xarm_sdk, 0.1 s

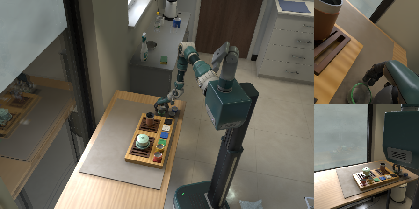R 233 -500 56, 1 0 -100, 90 -44 1, 55, tips 15 11 124, 24 82 126, 6 82 125, -10 41 65, -21 39 59. Base. Camera 703 1066 1538, -20 -73 -66, -97 23 4
arm.set_servo_cartesian([233.4, -499.9, 55.6, 179.5, 0.0, 63.9])
arm.set_gripper_position(491)
arm.move_thumb(15.2, 11.3, 124.5)
arm.move_index(23.6, 82.0, 125.6)
arm.move_middle(6.3, 81.6, 125.2)
arm.move_ring(-9.9, 40.7, 65.4)
arm.move_little(-21.1, 39.0, 59.4)
base.move(0.0, 0.0, 0.0)

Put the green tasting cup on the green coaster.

arm.set_servo_cartesian([233.2, -499.7, 44.0, 179.5, 0.0, 63.8])
arm.set_gripper_position(493)
arm.move_thumb(15.3, 10.8, 124.4)
arm.move_middle(5.9, 81.8, 125.2)
arm.move_ring(-9.9, 40.7, 64.8)
arm.move_little(-21.4, 39.1, 58.7)
base.move(-0.1, 0.0, 0.0)
